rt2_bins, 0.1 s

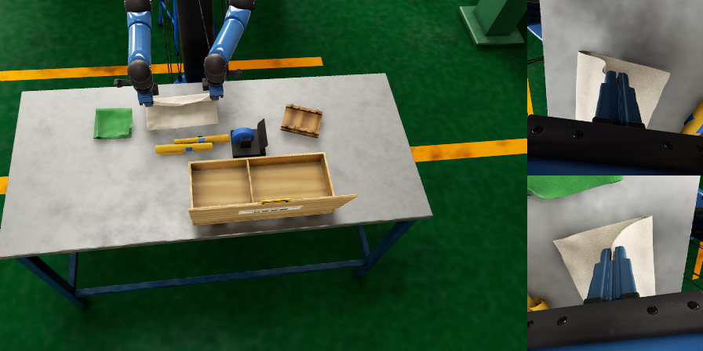R 447 -228 937, -18 0 -98, -98 1 18, 4. L 446 22 937, -18 0 -98, 98 0 -18, 2. Base. Camera 1534 -88 2312, -46 15 -88, 18 98 8

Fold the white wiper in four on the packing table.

0 133 128 124 127 132 128 255 134 128 124 128 134 128 255 128 128 128
